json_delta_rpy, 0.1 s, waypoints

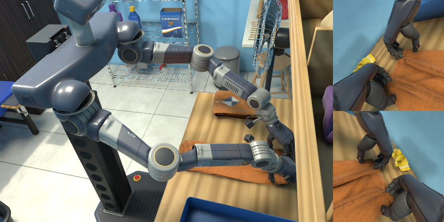R 712 -52 20, 0 0 -100, 80 60 0, 34, tips 15 22 124, 21 71 125, 4 71 125, -13 72 121, -28 74 109. L 704 72 19, 0 0 -100, -87 49 0, 33, tips 15 -22 124, 21 -71 125, 4 -71 125, -12 -72 122, -28 -74 109. Base. Camera 605 -729 922, -30 70 -65, 95 30 -12

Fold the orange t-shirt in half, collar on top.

{"right": {"position": {"x": -0.3, "y": 0.4, "z": -5.7}, "rotation": {"roll": -0.1, "pitch": 0.0, "yaw": 0.0}, "grip": 0.35, "thumb": {"thumb_x": 0.1, "thumb_y": -0.1, "thumb_z": 0.0}, "middle": {"middle_x": 0.0, "middle_y": 0.1, "middle_z": 0.0}, "ring": {"ring_x": 0.0, "ring_y": -0.9, "ring_z": 0.0}, "little": {"little_x": 0.1, "little_y": 0.2, "little_z": 0.0}}, "left": {"position": {"x": -0.7, "y": 0.6, "z": -4.0}, "rotation": {"roll": 0.1, "pitch": 0.2, "yaw": 0.0}, "thumb": {"thumb_x": 0.0, "thumb_y": -0.5, "thumb_z": -0.6}, "index": {"index_x": 0.1, "index_y": -0.3, "index_z": 0.5}, "middle": {"middle_x": 0.0, "middle_y": -0.7, "middle_z": 0.6}, "ring": {"ring_x": 0.0, "ring_y": 0.1, "ring_z": 0.0}, "little": {"little_x": 0.1, "little_y": 0.6, "little_z": 0.0}}, "base": {"forward": 0.0, "left": 0.8, "turn_left": 0.0}}
